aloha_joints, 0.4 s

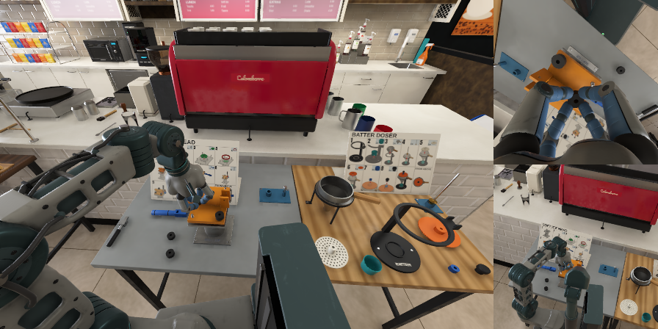R joints 11 108 -3 103 4 68 -103, 34 -343 245, -12 -16 -98, 94 -34 -6, 21, tips 0 -19 156, 20 0 157, 0 21 157, -20 0 157. Torso joints 560. Base. Head -98 39. Camera -71 79 723, -10 -77 -64, -99 13 0
[0.198, 1.889, -0.049, 1.793, 0.066, 1.195, -1.805, 0.13, 0.000, -0.019, 0.156, 0.020, 0.000, 0.157, 0.000, 0.021, 0.157, -0.020, 0.000, 0.157, 0.560, 0.000, 0.000, 0.000, -1.704, 0.689]

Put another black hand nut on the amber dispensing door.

[0.443, 1.540, 0.230, 1.419, 0.218, 1.464, -2.471, 0.04, 0.000, 0.006, 0.140, -0.018, 0.000, 0.129, 0.000, -0.018, 0.128, 0.018, 0.000, 0.129, 0.560, 0.000, 0.000, 0.000, -1.703, 0.689]
